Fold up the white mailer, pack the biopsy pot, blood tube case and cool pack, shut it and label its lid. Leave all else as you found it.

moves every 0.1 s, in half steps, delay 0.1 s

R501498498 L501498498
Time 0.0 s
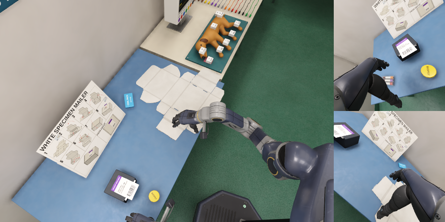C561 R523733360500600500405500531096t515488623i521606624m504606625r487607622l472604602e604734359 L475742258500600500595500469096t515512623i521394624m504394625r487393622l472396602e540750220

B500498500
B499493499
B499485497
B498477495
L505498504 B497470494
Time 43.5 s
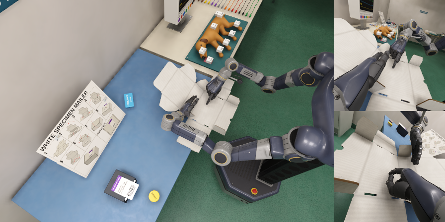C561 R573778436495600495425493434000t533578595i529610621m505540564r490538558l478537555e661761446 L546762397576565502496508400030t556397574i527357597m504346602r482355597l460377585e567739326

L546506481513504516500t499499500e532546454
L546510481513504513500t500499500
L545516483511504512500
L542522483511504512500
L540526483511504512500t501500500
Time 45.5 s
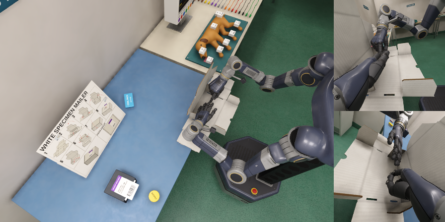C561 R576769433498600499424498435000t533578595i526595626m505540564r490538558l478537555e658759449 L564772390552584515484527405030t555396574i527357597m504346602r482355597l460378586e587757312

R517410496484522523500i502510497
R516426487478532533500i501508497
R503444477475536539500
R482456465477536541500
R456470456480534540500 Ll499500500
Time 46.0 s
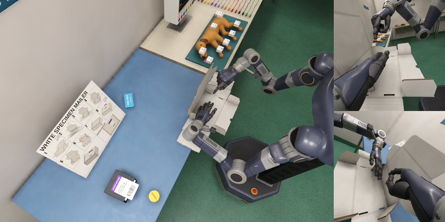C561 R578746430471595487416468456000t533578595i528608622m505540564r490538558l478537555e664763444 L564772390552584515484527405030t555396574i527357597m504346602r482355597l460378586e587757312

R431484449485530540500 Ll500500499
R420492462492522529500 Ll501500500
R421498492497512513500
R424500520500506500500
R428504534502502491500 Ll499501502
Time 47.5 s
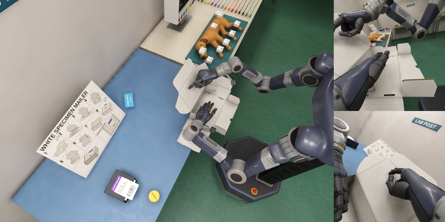C561 R544743430452587489415451481000t533578595i529609621m505540564r490538558l478537555e651758444 L564772390552584515483527405030t555396574i527357597m504346602r482355597l461381590e587757312

R503500497500500500500i498502500e496510476 Ll499497495
R523492485499500507500 Ll499497495
R548488472496500515500 Ll500498495
R577498470494500516500i500501500 Ll500498495
R597512473493498515500i500499500 Ll500499496
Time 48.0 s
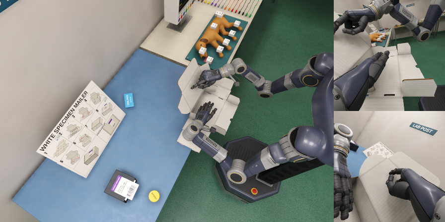C561 R549741427447584488418446481000t533578595i528612621m505540564r490538558l478537555e655763437 L564772390552584515483527405030t555396574i527357597m504346602r482355597l460377586e587757312

R602522483490496512500 Ll499498495
R603530491490496510500i501498500 Ll499500500
R601536487490498510500
R597542476488500508500 Ll500501503
R592548464488502505500 Ll500501503
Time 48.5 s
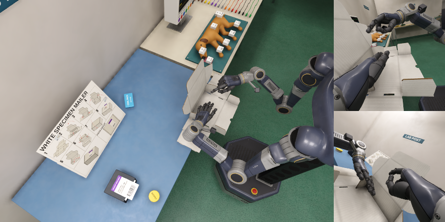C561 R576748422437575480426435485000t533578595i529610621m505540564r490538558l478537555e684770412 L564772389552584516484527405030t555396574i527357597m504346602r482355597l460376581e588758312

R585552453487506503500 Ll500502503
R579554448487510503500 Ll500502503
R574556444487510503500e603404406
R571562445489508501500e596404437 Ll500501502
R566570448490508502500e583412465
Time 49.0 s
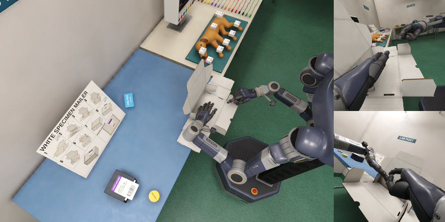C561 R601763408432569476429430499000t533578595i529610621m505540564r490538558l478537555e716747375 L564772389552584515484527405030t555396574i527357597m504346602r482355597l460377584e587757312

R556580450493506502500e554432475
R545584454e522456477 Ll500502502
R532574464e514480496
R520558475500500500500e512496507
R510534488e506502505 Ll500502502
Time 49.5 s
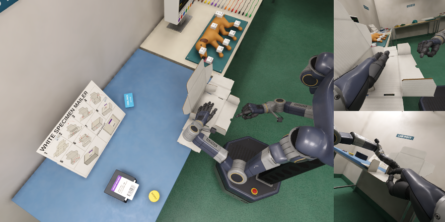C561 R615783396430567475430429505000t533578595i529610621m505540564r490538558l478537555e725736371 L564772389552584515484527405030t555396574i527357597m504346602r482355597l461378585e587757312

Ll500502503
hold
R497500500
Ll499499499
hold
hold
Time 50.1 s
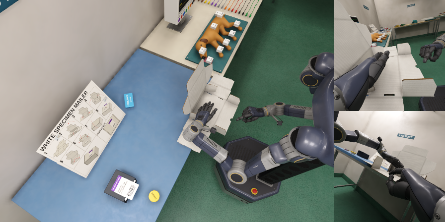C561 R615786395430567475430429505000t533578595i529610621m505540564r490538558l478537555e725736371 L564772389552584515484527405030t555396574i527357597m504346602r482355597l460377586e587758312

Ll499499499
R497502500
Ll499499499
Ll500501501
R499500502 Ll500502502
R491512498
R479532491 Ll500500499
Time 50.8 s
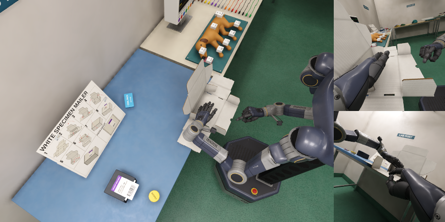C561 R615786395430567475430429505000t533578595i529610621m505540564r490538558l478537555e725737371 L564772389552584515484527405030t555396574i527357597m504346602r482355597l460377585e587758312

R466552485 Ll500500499
R458562481
R456546487 Ll499500500
R459510500 Ll499499499
R469478506500498497500
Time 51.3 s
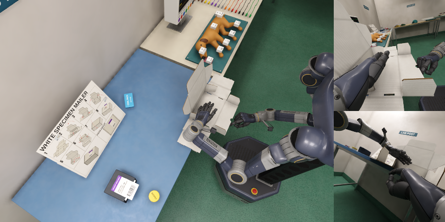C561 R605798391430567475430429505000t533578595i529610621m505540564r490538558l478537555e716745372 L564772389552584515484527405030t555396574i527357597m504346602r482355597l460377584e588758312

R486456504 Ll500500501
R496446502500500500500 Ll501502504
R492444504 Ll501502503
R482446509i500504499 Ll500503503
R477448512i500505498e508510525 Ll501504505
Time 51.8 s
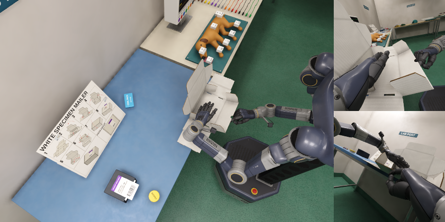C561 R601786392431568475429430505000t533578595i528606623m505540564r490538558l478537555e719745375 L564772389552584515484527405030t555396574i527357597m504346602r482355597l460377586e587758312

R470454517 Ll500500499
R464462522
R460470524i501508497 L504528498496498489500l499498496
R458478523i500508497 L501532498504498501500l499498496
R468488517i500511496 L499534502510498510500l499498496
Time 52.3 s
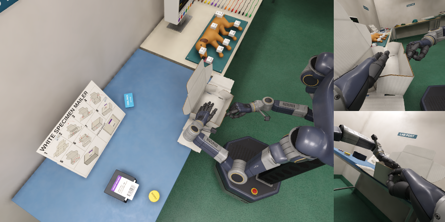C561 R592776397431568475429430504000t533578595i529604623m505540564r490538558l478537555e717752382 L564772390549585517483529406030t555396574i527357597m504346602r482355597l461380589e588758312

R484496510i500512496 L497536503512498517500l499498495
Ri500511496 L496534502513498519500l499498495
Ri499509497 L499530502512498517500l499499496
L500524503508498512500l499498496
Ri498505498 Lt501500500l500499499
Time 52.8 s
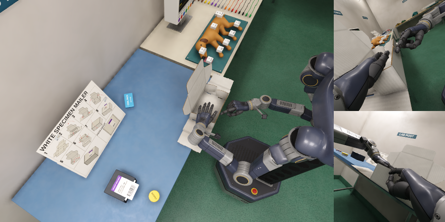C561 R589774399431568475429429504000t533578595i530613620m505540564r490538558l478537555e714755385 L561777391527591530476537410030t555396574i527357597m504346602r482355597l460377583e596762311

Ri499506497 L503518500l500500501
Lt499500501
Ri499504498 Lt499500501
Ri499502499 Ll500501501
L503520500
Ri499500500 Ll501500501
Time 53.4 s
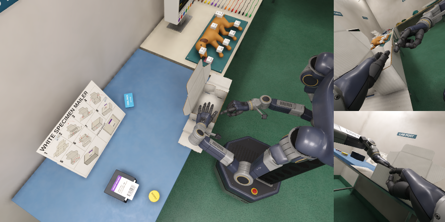C561 R589775399431568475429429504000t533578595i529615619m505540564r490538558l478537555e714755385 L561777391527592530476536410030t557396574i527357597m504346602r482355597l459377584e596762311

Ri498499500 L502522501l501500501
Ri498498501
Ri498497501
Ri499496501
Ri499496501 Ll500500501
Ri501498501
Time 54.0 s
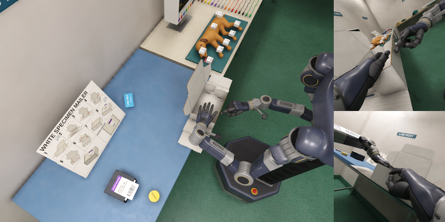C561 R590775399431568475429429505000t533578595i527611621m505540564r490538558l478537555e714755385 L561777391526592530476536410030t557396574i527357597m504346602r482355597l460377585e597762311

hold
Ll500501501
R512500510500498500500 Ll500502502
R536502529500494500500 Ll500501501
R552506553502494501500
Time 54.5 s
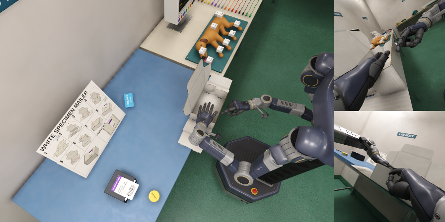C561 R593775402431568474429429503000t533578595i528610621m505540564r490538558l478537555e715754384 L561777391526592530476536410030t557396574i527357597m504346602r482355597l460378586e597762311

R557510575505498504500 Lt498500501l500499499
R556512590508500506500
R554516596511502506500 Lt498500500
R552518597511502506500 Ll499499499
R552518597511502506500 Lt499500500
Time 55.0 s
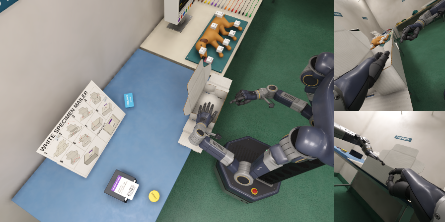C561 R607778423428566478433426498000t533578595i528610621m505540564r490538558l478537555e713754382 L561777391526592530476536410030t555396575i527357597m504346602r482355597l460377585e596762311

R552518597511504506500 Lt501500500l499499498
R551516599512504507500 Lt502500500l500501500
R548520599509502508500 Lt501500500
R544530598508502506500 Lt499500500
R532544596507502504500
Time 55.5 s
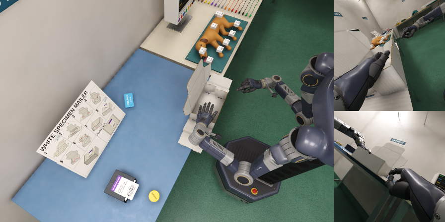C561 R622782450423562486438422493000t533578595i528610621m505540564r490538558l478537555e701763390 L561777391526592530476536410030t556396574i527357597m504346602r482355597l460379587e596762311

R518560592 Ll500498497
R505562579
R499554561 Lt501500501l500498496
R500536538 Ll500498496
R500516516 Lt500500501l500497495
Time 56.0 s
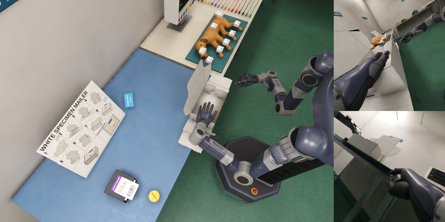C561 R625797471422561488440421491000t533578595i528610621m505540564r490538558l478537555e679770409 L561777391526592530476536410030t556396574i527357597m504346602r482355597l461379587e596762311

Lt498500501l499496494
Lt497499501l499496493
Ll499496492
R484500500 Ll499496492
R463502498 Ll499496493
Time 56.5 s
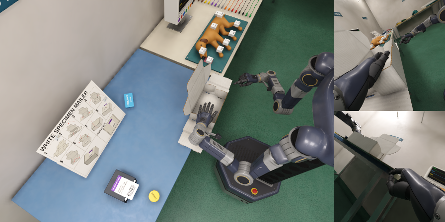C561 R625798472422562488439421491000t533578595i528610621m505540564r490538558l478537555e676770412 L561777391526592530476536410030t555396575i527357597m504346602r482355597l460375583e596762311

R453494498 Ll499497493
R460480498 Ll498497493
R473468501 Lt499500500l498497492
R486466501 Ll499497493
R493466502502496501500 Ll499498494
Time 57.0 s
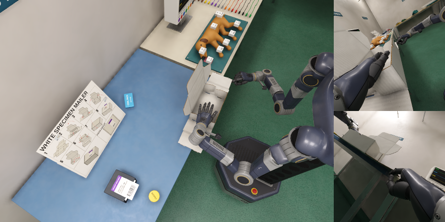C561 R616793472422562488439421491000t533578595i528609622m505540564r490538558l478537555e678770411 L561777391526592530476536410029t555396575i527357597m504346602r482355597l458372577e597762311

R493466502502492501500 Ll500499496
R489462504500486500500 Lt499499500l500499497
R485456503499482502500i501502499 Ll500500497
R477446502500476500500 Lt499500500l500500497
R466434498500468500500 Lt499500500l500500497
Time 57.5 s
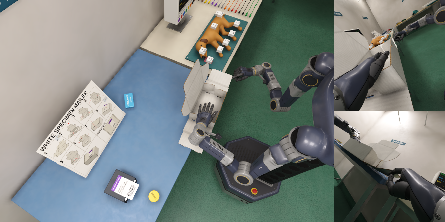C561 R613782472424561479441421484000t533578595i529609622m505540564r490538558l478537555e673770415 L561777391526592530476536410029t555396574i527357597m504346602r482355597l459371577e596762311

R455430492498464499500i500502499 L503522500l500500497
R450432485498464499500e461486554 Ll500499496
R448438473500464500500i500503499e480488546 Lt499500500l501502502
R446446461502464501500e492490538 Lt500500501l501503504
R444454452500464500500e495490535 Ll501504506
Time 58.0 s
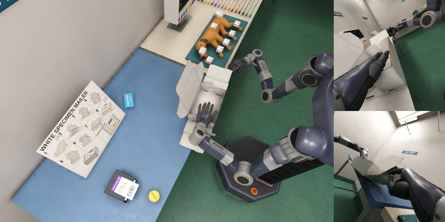C561 R601764467435561455450421465000t533578595i528609621m505540564r490538558l478537555e662767430 L561777391526592530476536410029t554396574i527357597m504346602r482355597l459372575e596762311

R443464446500466500500e493490533 Ll501502504
R445476447500468500500i501502499e489488530 Ll500502504
R451486452500472500500e487488525 Lt500501501
R467492465500480500500e489492517 Ll500502503
R484496485i500501500 Lt499500500
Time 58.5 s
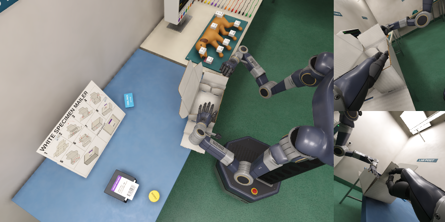C561 R587757453453562437463421451000t533578595i529611621m505540564r490538558l478537555e658763439 L561777392526592530476536410030t555396575i527357597m504346602r482355597l460376582e597762311

Ll500501502
Lt499499500l500501502
R500500497 Lt499499500
Rt500499502i499499500 Lt500500501l500501502
Rt499485515i497498501m500498511r500498504 Lt500501500l500499500
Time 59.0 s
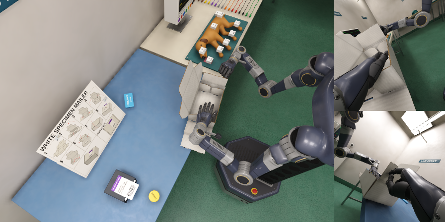C561 R587757452453562437463421451000t533578595i529610621m505540564r490538558l478537555e658763439 L561777391526592529476536410029t555396574i527357597m504346602r482355597l460377585e597763311

Rt494456530i496497502m500510540r500499529l502496514 Lt501501500l500500501
Rt487429528i494494503m499541557r498521555l500505540
Rt486428514i496495503m499565546r498557557l496539552 Ll501502502
Rt488451500i497499501m499556521r498569533l491571531 Lt502501500l501503503
Rt493475496i498501500m499529503l496556509 Ll500502502
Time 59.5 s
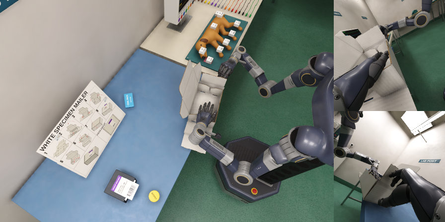C561 R587757453453561437463421451077t520503627i522604625m505587625r488571621l478557606e658763439 L561777392526592529476536410029t555396574i527357597m504346602r482355597l461378586e596762311

Ri498502499m500511499l496531493 Lt503501500l500499499
Rr500507498l500510495 Lt504501501l499498498
Rm500502500
Ri500504499 Lt502501500l499499498
Lt501500500l500501500
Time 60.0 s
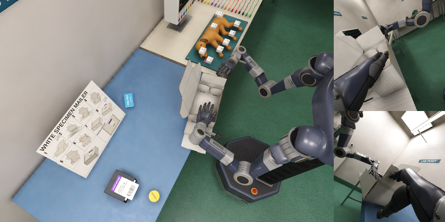C561 R587757452453561437463421451096t515488623i520603625m504606625r488607621l472603603e658763439 L561777392526592529476536410029t554396574i527357597m504346602r482355597l460377585e596762311

R493500499500498500500t500509501i501498500m500496500r500495500l500496502
R463498504499484502500t500517502i501487501m500488500r500487500l500490505
R433494509497468503500t500516501i501485501r500488500l500490505e442442574 Lt502501500l500499499
R435494506499470502500t500513500i500488500m500489500r500488500l500489503e444438568
R464496496497484500500t500511500i500489500m500488500r500488500l500489502e467466530
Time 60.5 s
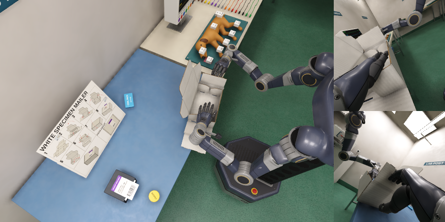C561 R578756454463560429473420447074t515504625i521591625m504595625r488594621l472593608e651757448 L561777392526592530476536410029t554395574i527357597m504346602r482355597l460377584e597763311

R487496484496492502500t500513500i500488500m500488500r500488500l500488501 Lt503501500
R493496484497496503500t500506500i500488500m500488500r500488500l500495500 Lt502501500l500501501
R491500482497496500500t500503500i500495500m500489500r500494500l500496500
R488500483497494500500t500502500i500496500m500495500r500495500l500496500 Lt503501500l500501502
R488500483496494502500m500496500r500496500 Lt501500500l499500501
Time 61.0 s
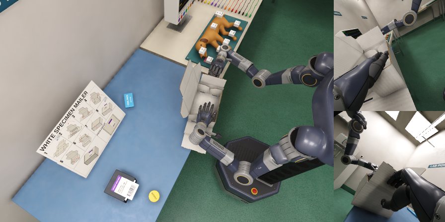C561 R574755450468557424477418448046t515516625i521576625m504577626r488578621l472580609e646752451 L561777392526592529476535410029t554396574i527357597m504346602r482355597l460377585e597763311

R488500480497496500500t500503500i500499500 Lt501501500l499501501
R487500479500496500500t500506499i500497499m500497499 Lt503502500l499500500
R487500479499494502500t501514498i500493499m500495499 Ll500501501
R488502480499494502500t499500500i500502500m499500500 Lt504502501l501500500
R488504477500494500500i500504501m500501500 Lt506502501l500500499
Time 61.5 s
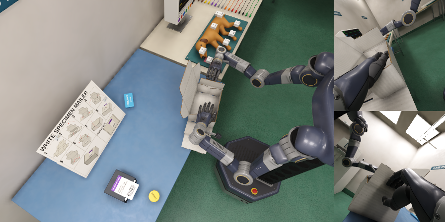C561 R571755446471554421482416449030t516526623i521570624m504572625r488575622l472577609e643751450 L561777392526592529476536410029t554396574i527357597m504346602r482355597l460377586e596762311

R488504477505494497500t499493501i500507502 Lt505502501l500500499
R486504476516494493500 Lt502501500
R488506474528496492500i500507501m500501501 Lt501501500
R491506477533500491500 Lt499500500l500499500
R494508479536500488500i500500499 Lt501500500
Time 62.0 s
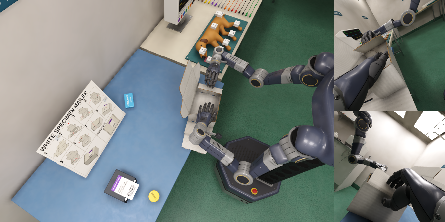C561 R568756441477566428481425437040t515519624i521577626m504572624r488575622l472577609e640750450 L561777392526592529476536410029t553396574i527357597m504346602r482355597l460378585e597763311

R497508485537500486500i500498500m500502501 Lt501500500l500501501
R496510489537500486500i500497500m500502501 L501516498t499499500l500501501
R498510490536500488500m500502501 L502510501503500497500t497499500
R498510490537500489500m500502501 L503504503501502498500
R499510492539500488500 L505498504502502501500t499500500
